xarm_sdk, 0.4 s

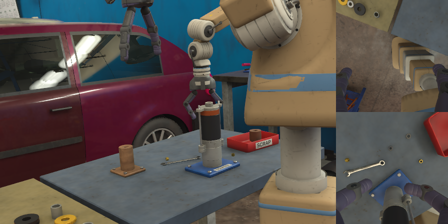R 382 -316 154, -1 1 -100, -92 -40 1, 47, tips 0 -38 139, 0 25 131. L 301 239 426, 0 0 -100, 0 -100 0, 126, tips 0 75 146, 0 -74 147. Base. Camera -159 1047 470, 44 -88 -19, -90 -43 -7
right.set_servo_cartesian([381.9, -316.3, 154.4, 179.7, 0.5, -66.4])
right.set_gripper_position(318)
right.move_thumb(0.0, -38.5, 138.6)
right.move_index(0.0, 25.2, 130.8)
left.set_servo_cartesian([300.8, 239.1, 426.1, -179.9, 0.0, 0.0])
left.set_gripper_position(850)
left.move_thumb(0.0, 74.6, 146.0)
left.move_index(0.0, -74.1, 146.5)
base.move(0.0, 0.0, 0.0)

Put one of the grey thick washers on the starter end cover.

right.set_servo_cartesian([396.4, -341.3, 73.4, 180.1, 0.0, -83.3])
right.set_gripper_position(206)
right.move_thumb(0.0, -26.4, 130.0)
right.move_index(0.0, 21.2, 130.8)
left.set_servo_cartesian([301.1, 239.4, 425.9, -180.0, 0.1, 0.0])
base.move(0.0, -0.1, 0.0)
